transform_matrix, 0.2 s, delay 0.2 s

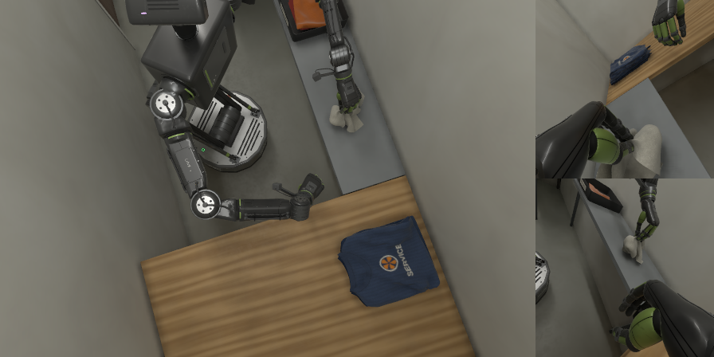R 545 -233 106, 0 0 -100, 20 98 0, 24, tips 15 27 125, 21 66 125, 4 66 125, -13 67 122, -28 68 109. L 566 112 109, 16 -13 -98, -74 64 -20, 0, tips 15 -37 125, 20 -50 126, 7 -50 127, -12 -48 122, -27 -49 109. Base. Camera 450 -398 1218, -5 12 -99, 92 40 0
right matrix: -0.979 0.202 0.000 0.545 0.202 0.979 -0.002 -0.233 0.000 -0.002 -1.000 0.106; gripper: 0.024; thumb: 0.015 0.027 0.125; index: 0.021 0.066 0.125; middle: 0.004 0.066 0.125; ring: -0.013 0.067 0.122; little: -0.028 0.068 0.109
left matrix: -0.648 -0.745 0.159 0.566 -0.762 0.635 -0.127 0.112 -0.006 -0.204 -0.979 0.109; gripper: 0.000; thumb: 0.015 -0.037 0.125; index: 0.020 -0.050 0.126; middle: 0.007 -0.050 0.127; ring: -0.012 -0.048 0.122; little: -0.027 -0.049 0.109
base: 0.000 0.000 0.000

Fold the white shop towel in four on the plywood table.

right matrix: -0.979 0.202 0.000 0.545 0.202 0.979 -0.001 -0.233 0.000 -0.001 -1.000 0.106
left matrix: -0.660 -0.740 0.126 0.570 -0.751 0.651 -0.107 0.115 -0.003 -0.166 -0.986 0.165; thumb: 0.020 -0.075 0.106; index: 0.019 -0.029 0.116; middle: 0.005 -0.037 0.120; ring: -0.012 -0.047 0.122
